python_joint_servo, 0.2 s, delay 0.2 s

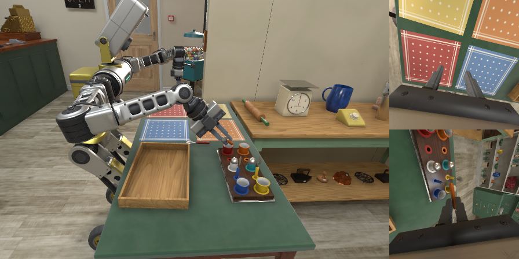R joints 97 87 -84 107 -109 61 -72, 505 -456 199, 71 -9 -69, 70 15 70, 10. L joints 97 48 -77 119 104 -104 73, 360 170 172, 0 0 -100, 0 -100 0, 50. Torso joints 284. Base. Camera 335 -1041 543, 10 88 -46, 100 -8 4
right.servo_j([1.689, 1.515, -1.470, 1.870, -1.894, 1.070, -1.255])
right.gripper.move(0.010)
left.servo_j([1.697, 0.844, -1.342, 2.082, 1.807, -1.808, 1.272])
left.gripper.move(0.050)
torso.move(0.284)
base.move(0.000, 0.000, 0.000)

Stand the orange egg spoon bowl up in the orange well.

right.servo_j([1.755, 1.437, -1.569, 1.866, -1.942, 1.043, -1.469])
right.gripper.move(0.006)
left.servo_j([1.698, 0.844, -1.341, 2.080, 1.809, -1.809, 1.271])
